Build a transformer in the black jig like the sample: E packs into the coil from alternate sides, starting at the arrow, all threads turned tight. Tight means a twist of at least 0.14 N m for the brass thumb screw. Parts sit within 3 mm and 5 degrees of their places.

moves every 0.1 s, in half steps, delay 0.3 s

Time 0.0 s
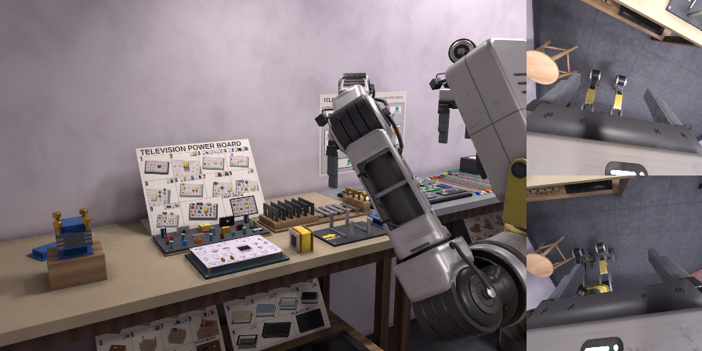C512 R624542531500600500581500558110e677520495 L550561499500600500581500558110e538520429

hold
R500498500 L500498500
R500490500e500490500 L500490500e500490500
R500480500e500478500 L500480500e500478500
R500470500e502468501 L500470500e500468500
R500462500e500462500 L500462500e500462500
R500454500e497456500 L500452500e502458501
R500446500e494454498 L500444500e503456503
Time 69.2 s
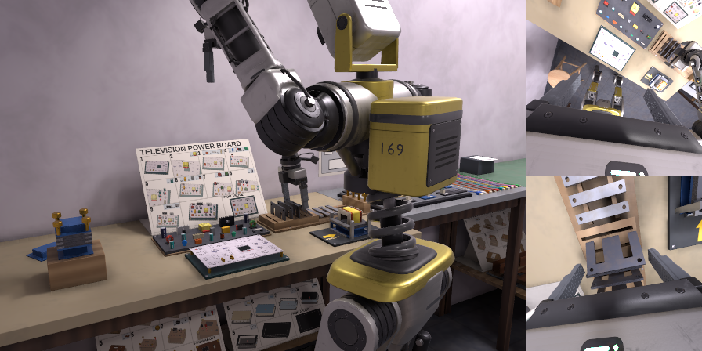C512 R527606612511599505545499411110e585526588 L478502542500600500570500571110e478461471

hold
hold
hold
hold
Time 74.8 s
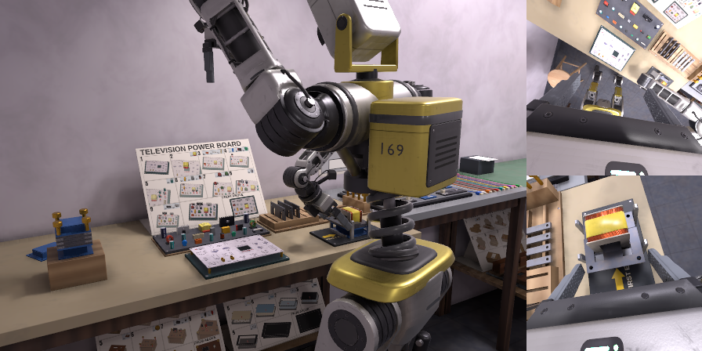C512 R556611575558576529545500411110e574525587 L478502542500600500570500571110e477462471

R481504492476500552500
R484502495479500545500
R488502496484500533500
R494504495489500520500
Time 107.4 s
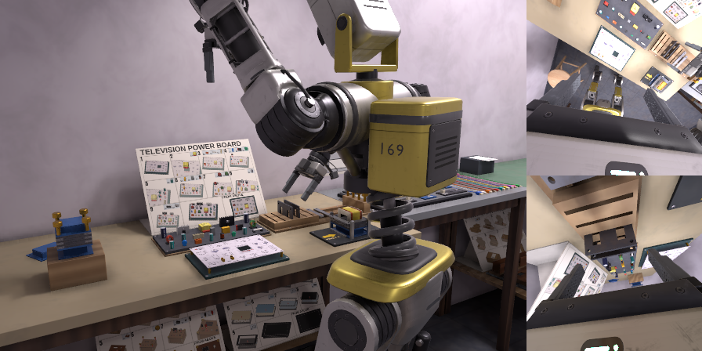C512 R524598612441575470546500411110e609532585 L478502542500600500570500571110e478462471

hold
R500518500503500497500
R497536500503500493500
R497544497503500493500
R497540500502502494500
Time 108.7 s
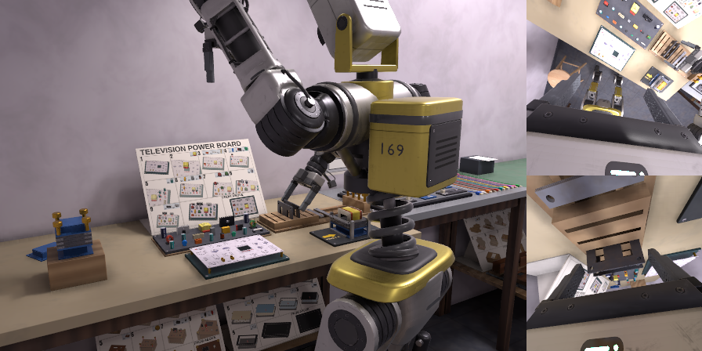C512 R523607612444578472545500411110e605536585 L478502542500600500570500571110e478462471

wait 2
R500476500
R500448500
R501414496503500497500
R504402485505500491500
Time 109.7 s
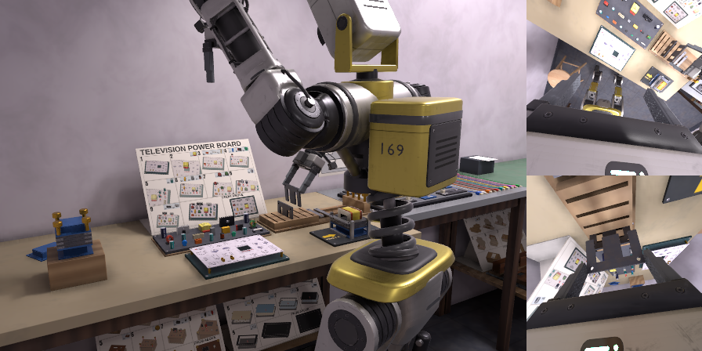C512 R525589608452584476545500411096e611527585 L478502542500600500570500571110e478462471

R527516437526500442500
R529514439528500443500
R530512437528500443500
R529510436526500442500
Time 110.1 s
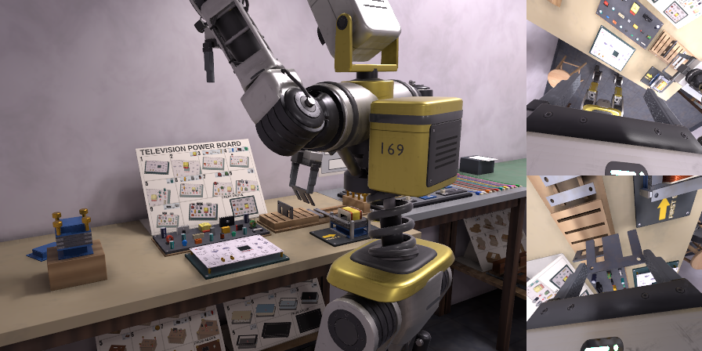C512 R530591597486599493545500411096e608521586 L478502542500600500570500571110e477462471

R527508437526500442500
R527506437528502443500
R527510437528502443500e378504489
R528518440526500446500e368496476
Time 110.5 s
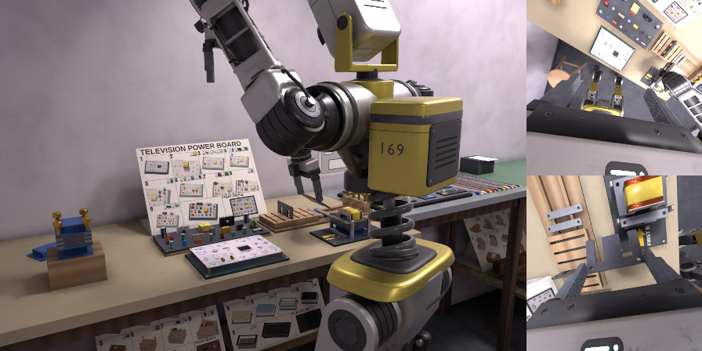C512 R537593584527595514546500411096e593520589 L478502542500600500570500571110e477462471

R524532458518500458500e396506473
R519546477510500475500e438526478
R515552491504502488500e470534486
R508548499
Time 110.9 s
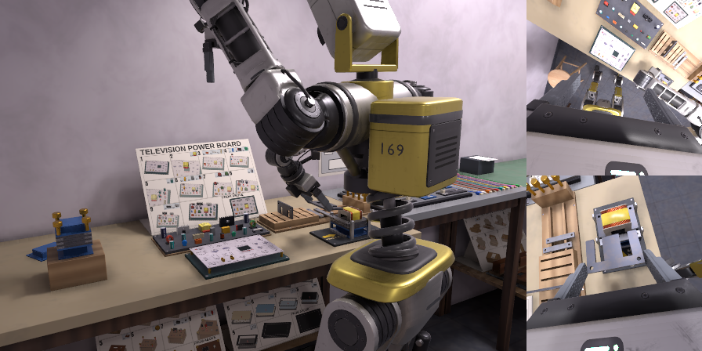C512 R543596571561573532546501411096e567521586 L478502542500600500570500571110e478462471

R504528501
hold
hold
hold
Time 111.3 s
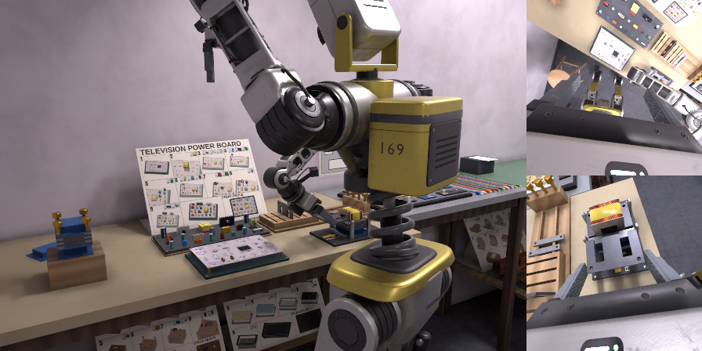C512 R546606570567567534545500411096e558527582 L478502542500600500570500571110e477461471

hold
R503500503
R507502503500498500500
R509502505
R509500505
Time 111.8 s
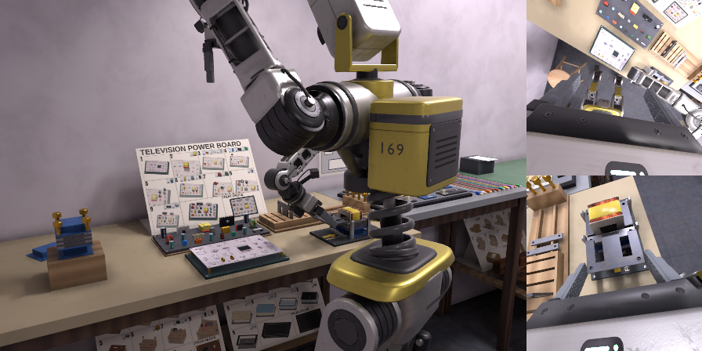C512 R546607570566567533545500411096e559527582 L478502542500600500570500571110e477461471

R511500506
R512500504
R512500504
R509498505
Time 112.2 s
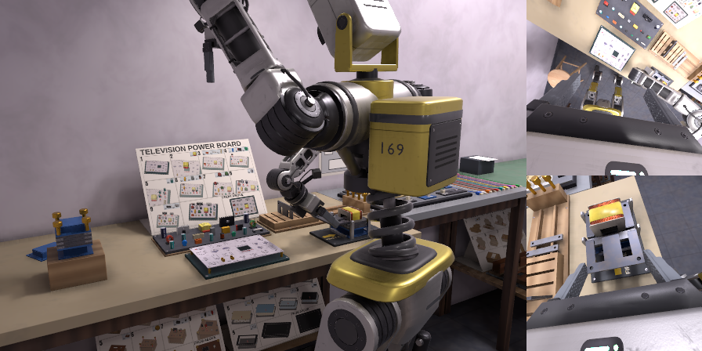C512 R547607571566567534546500411096e560527583 L478502542500600500570500571110e477461471

R509498505
R511498506
R511500506
R511500506
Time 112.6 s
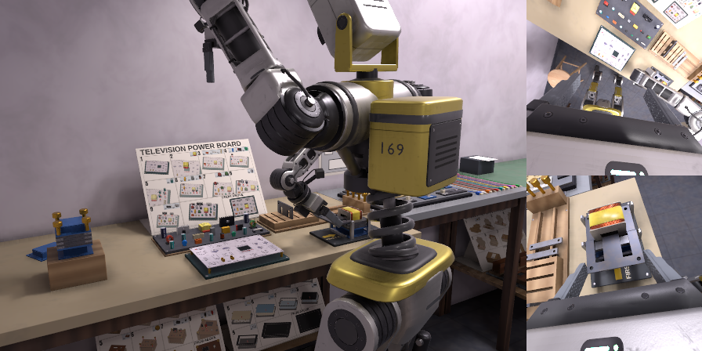C512 R550607572566567534546500411096e562527584 L478502542500600500570500571110e477461471

R510498503
R510498503
R511500506
R511500506
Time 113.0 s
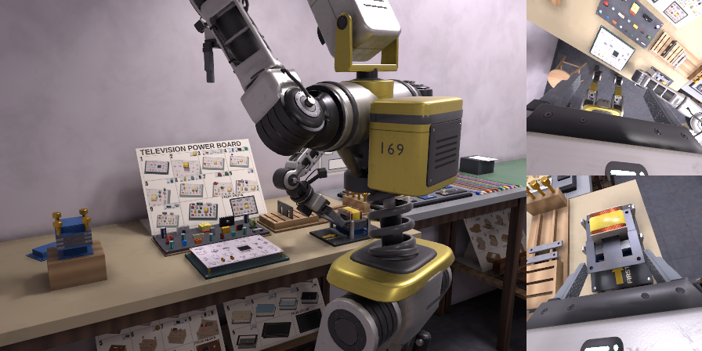C512 R552607573566567534546500411096e564526584 L478502542500600500570500571110e477461471

R511498506
R510498503
R510500503
R507500503
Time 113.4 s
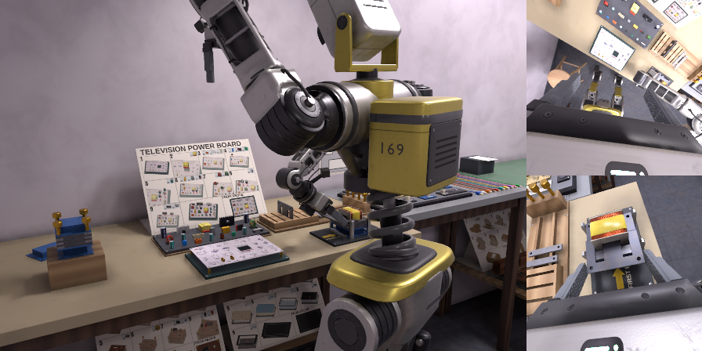C512 R554607574566567534546500411096e566526585 L478502542500600500570500571110e477461471

hold
hold
hold
R498500499500500500514
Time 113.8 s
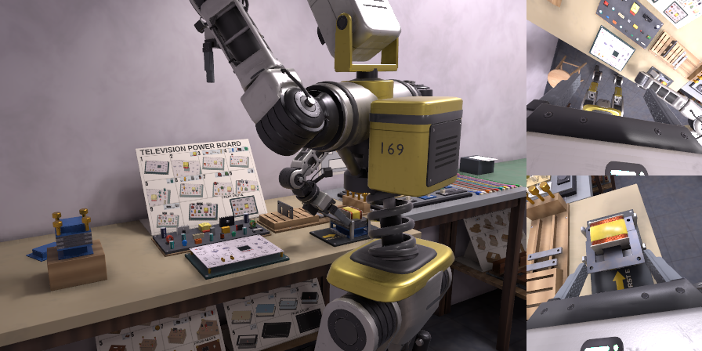C512 R556607575566567534546500411096e568525586 L478502542500600500570500571110e477461471

hold
hold
hold
R500502500498500506500
R496506499492500517500
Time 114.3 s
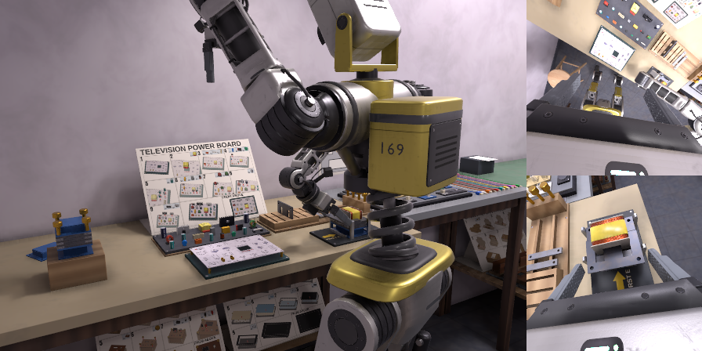C512 R556607575566567534546500411110e568525586 L478502542500600500570500571110e477461471

R493510497486500527500
R491514495480500541500
R487514494477500548500
R485514493476500552500
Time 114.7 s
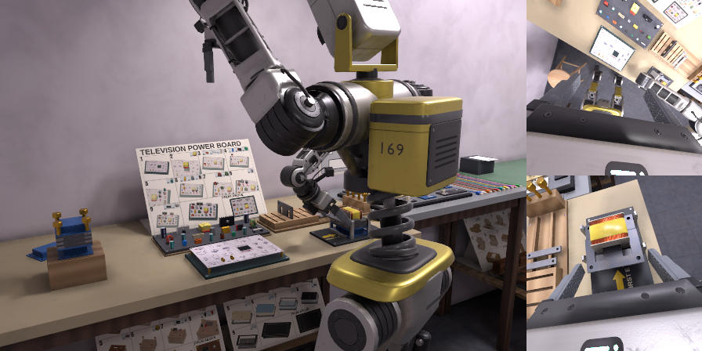C512 R555608575560573531546500411110e573524587 L478502542500600500570500571110e477461471

R483514492476500552500
R483510492475502550500
R485508493478500544500
R488506496484500536500
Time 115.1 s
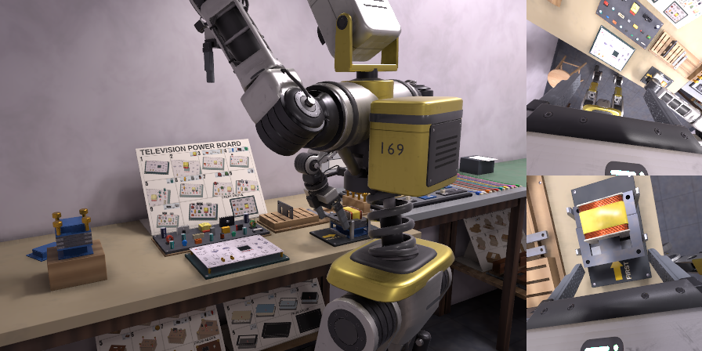C512 R553611574536592518546500411110e589522589 L478502542500600500570500571110e477461471

R493506497490500525500
R498508499
R501510498499500502460
hold
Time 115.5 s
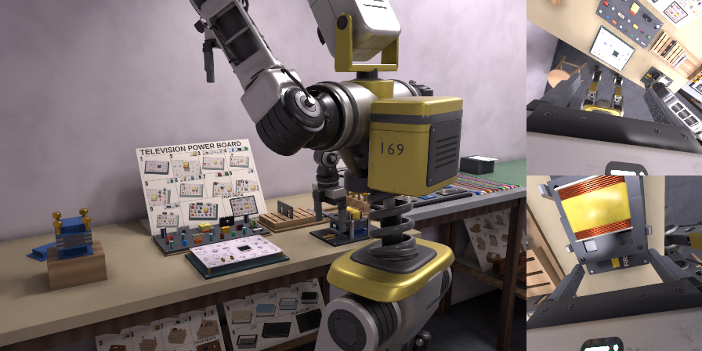C512 R550613572505600503546500411110e608522586 L478502542500600500570500571110e477461471

hold
hold
R506500502
R515500507
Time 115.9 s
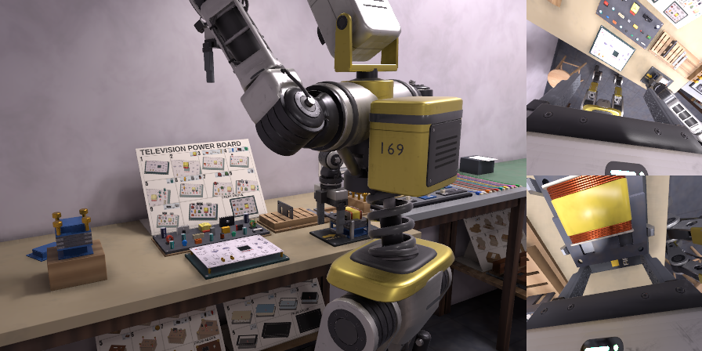C512 R550614572500600500546500411070e611523585 L478502542500600500570500571110e477461471

R522500510
R524500512
R520500511
R514500508
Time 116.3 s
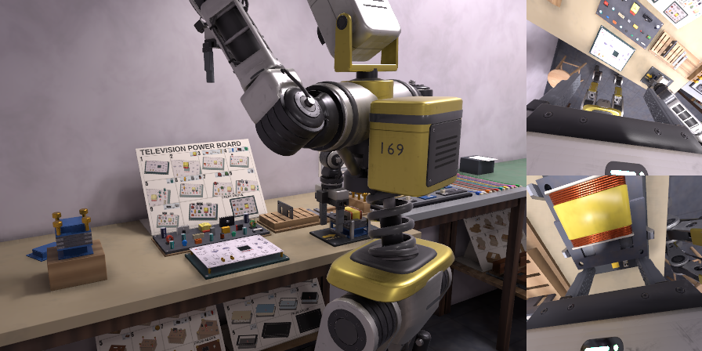C512 R551614572500600500546500411070e612523585 L478502542500600500570500571110e477461471

R509500505
hold
hold
R496472499
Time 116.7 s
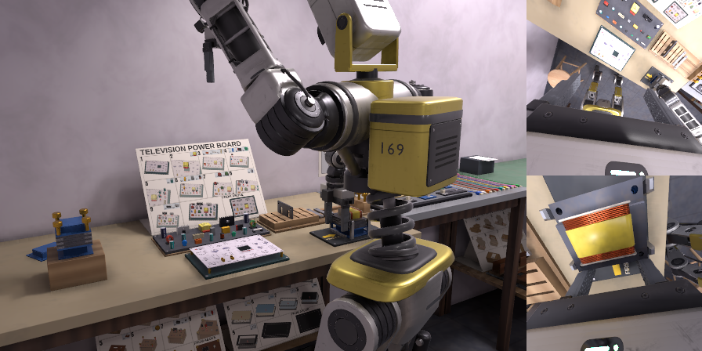C512 R555614575500600500546500411070e617522583 L478502542500600500570500571110e477461471

R490442502
R486418520
R490418544
R503446579
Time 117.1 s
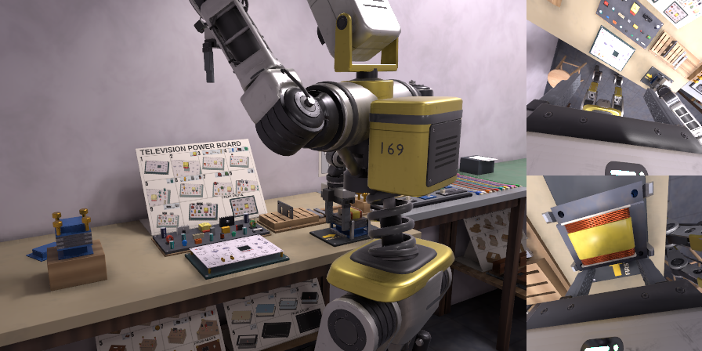C512 R555612575500600500545500411070e618522583 L478502542500600500570500571110e477461471

R515482612498500499540
R521504627
R517516629500500500500
R506534623
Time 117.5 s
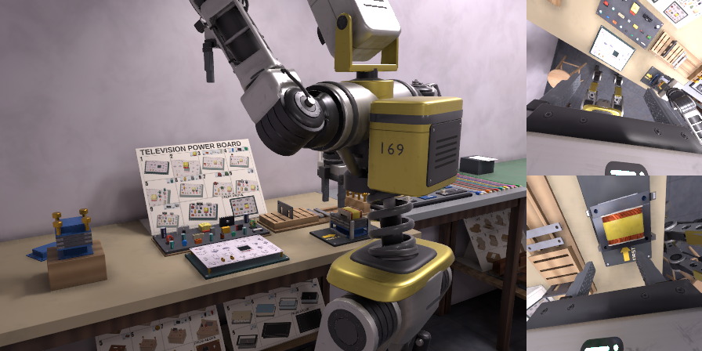C512 R554597584500600501546500411070e622518581 L478502542500600500570500571110e477461471

R496550613
R492554586
R491544559
R493526531
